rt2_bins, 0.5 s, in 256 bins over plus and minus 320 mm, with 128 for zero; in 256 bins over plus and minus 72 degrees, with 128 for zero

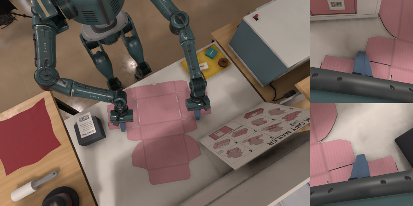R 602 -190 876, 42 -32 -85, -42 -90 13, 0. L 740 183 876, 53 -17 -83, -32 -95 -1, 0. Base. Camera 845 -88 1826, -29 11 -95, 48 87 -4

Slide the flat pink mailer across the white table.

0 119 129 128 127 128 124 253 124 125 128 128 134 122 254 128 128 128
